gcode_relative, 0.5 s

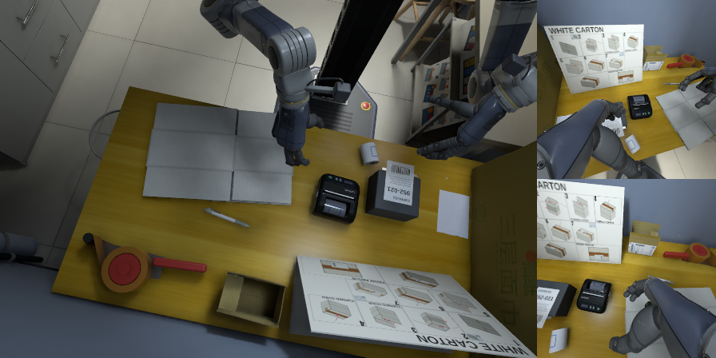R 512 -136 962, -24 48 -85, 90 -21 -37, 74, tips 15 2 125, 24 91 125, 6 91 125, -10 40 66, -22 39 60. L 434 108 1011, -25 -60 -76, -94 -5 35, 96, tips 15 12 123, 21 -106 124, 4 -106 125, -13 -107 122, -28 -104 102. Base. Camera 834 -220 1645, -30 1 -95, -20 98 7

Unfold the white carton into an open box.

T1 G91 G1 X-2.3 Y-67.6 Z27.1 A13.5 B11.4 C-7.7 S73.8
T2 G91 G1 X1.9 Y-21.3 Z10.9 A-10.9 B11.2 C11.2 S96.0
